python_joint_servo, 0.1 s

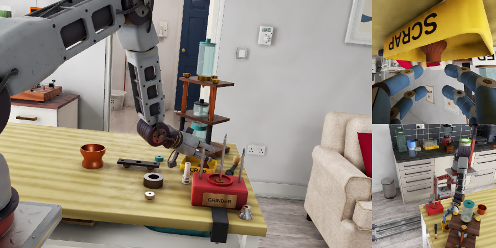R joints 27 59 102 27 -48 -99, 866 -417 63, 60 -69 -41, 76 65 1, 31, tips 19 -23 147, 18 24 146, -18 20 146, -18 -19 146. Torso joints 507. Base. Camera -230 -342 454, 96 0 -26, 3 -100 10
arm.servo_j([0.466, 1.034, 1.774, 0.479, -0.839, -1.725])
arm.gripper.move(0.031)
arm.move_thumb(0.019, -0.023, 0.147)
arm.move_index(0.018, 0.024, 0.146)
arm.move_middle(-0.018, 0.020, 0.146)
arm.move_ring(-0.018, -0.019, 0.146)
torso.move(0.507)
base.move(0.000, 0.000, 0.000)

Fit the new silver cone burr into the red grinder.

arm.servo_j([0.493, 0.942, 1.831, 0.389, -0.800, -1.707])
arm.move_thumb(0.019, -0.024, 0.147)
arm.move_index(0.018, 0.023, 0.146)
arm.move_middle(-0.018, 0.023, 0.147)
arm.move_ring(-0.018, -0.023, 0.146)
